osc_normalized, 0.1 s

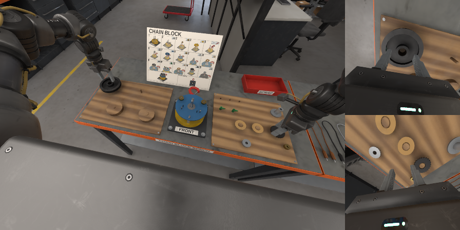R 422 -391 104, 0 0 -100, 85 -53 0, 42. L 599 506 75, -1 0 -100, -3 -100 0, 58. Base. Camera 117 13 589, 51 10 -86, 19 -98 0

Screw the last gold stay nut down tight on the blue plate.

[-0.035, -0.117, -0.068, 0.003, 0.001, 0.263, 0.23, 0.000, 0.000, 0.000, 0.000, 0.000, 0.000, -0.06, 0.000, 0.000, 0.000]
